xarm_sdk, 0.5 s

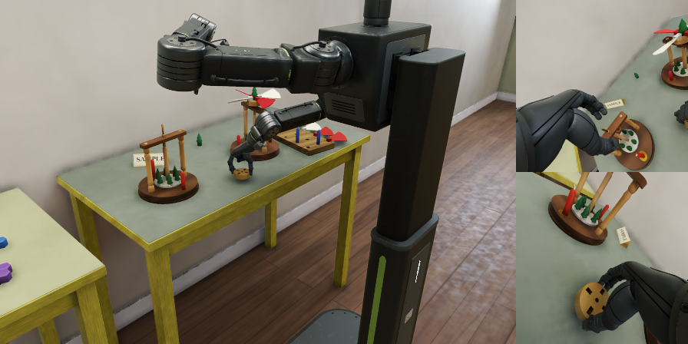R 465 87 880, -1 1 -100, 91 41 -1, 49, tips 12 2 105, 20 65 105, 5 63 105, -9 36 47, -18 35 43. L 496 250 1197, 0 0 -100, -99 16 0, 40, tips 13 -13 104, 20 -65 105, 6 -66 106, -9 -34 55, -18 -33 50. Base. Camera -509 995 1521, 63 -64 -44, -72 -70 0
right.set_servo_cartesian([464.6, 87.3, 880.4, -179.4, -0.8, 114.2])
right.set_gripper_position(519)
right.move_thumb(12.5, 2.0, 104.6)
right.move_index(19.6, 64.6, 105.3)
right.move_middle(4.9, 63.0, 105.3)
right.move_ring(-8.7, 35.8, 46.9)
right.move_little(-18.4, 34.7, 42.8)
left.set_servo_cartesian([495.8, 250.2, 1197.2, 180.0, -0.2, -99.0])
left.set_gripper_position(427)
left.move_thumb(12.7, -12.7, 104.4)
left.move_index(20.4, -65.4, 105.2)
left.move_middle(5.5, -66.0, 105.6)
left.move_ring(-8.5, -34.3, 55.0)
left.move_little(-18.2, -33.2, 50.1)
base.move(0.0, 0.0, 0.0)

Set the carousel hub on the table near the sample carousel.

right.set_servo_cartesian([464.8, 85.2, 880.7, -179.4, -0.8, 114.2])
right.set_gripper_position(366)
right.move_thumb(15.2, 46.1, 94.6)
right.move_index(17.4, 41.3, 99.0)
right.move_middle(4.7, 40.7, 97.0)
right.move_ring(-9.0, 35.2, 47.5)
right.move_little(-17.8, 33.9, 43.6)
left.set_servo_cartesian([495.7, 250.0, 1197.3, 180.0, -0.1, -99.0])
left.set_gripper_position(422)
left.move_thumb(12.8, -11.9, 104.3)
left.move_index(20.3, -65.0, 105.1)
left.move_ring(-8.6, -34.2, 54.4)
left.move_little(-18.0, -33.2, 50.1)
base.move(0.0, 0.1, 0.0)
